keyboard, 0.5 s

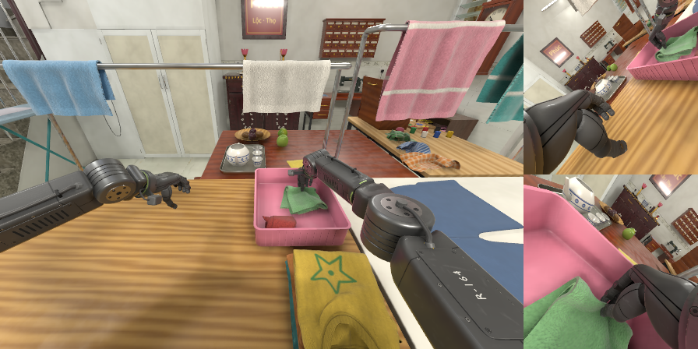R 159 452 628, 0 100 6, 0 -6 100, 2, tips 9 25 105, 18 39 104, 2 41 106, -11 39 102, -23 40 92. L -239 356 439, 9 97 24, -33 26 -91, 45, tips 12 -11 104, 18 -67 105, 4 -68 105, -11 -68 102, -24 -70 92. Base. Head 0 32. Camera 1269, 0 53 85, 100 0 0

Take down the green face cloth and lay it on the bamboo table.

R> f2 w4 i1 x2
